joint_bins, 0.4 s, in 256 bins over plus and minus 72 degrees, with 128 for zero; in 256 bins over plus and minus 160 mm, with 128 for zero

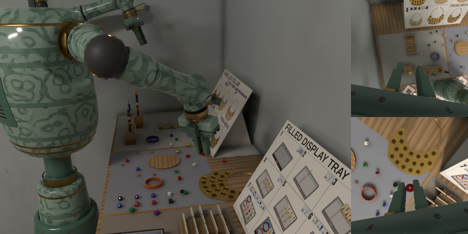R joints 88 119 -113 122 -119 59 -20, 220 -525 157, 25 3 -97, 16 -99 1, 16. L joints 100 32 -79 81 -113 100 -41, 557 124 408, 19 -34 -92, -86 -50 0, 26. Torso joints 453. Base. Camera -505 -1141 591, 67 67 -32, 70 -71 -4

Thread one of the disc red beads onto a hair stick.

132 105 131 144 107 143 167 30 128 128 128 128 128 128 128 61 127 128 128 128
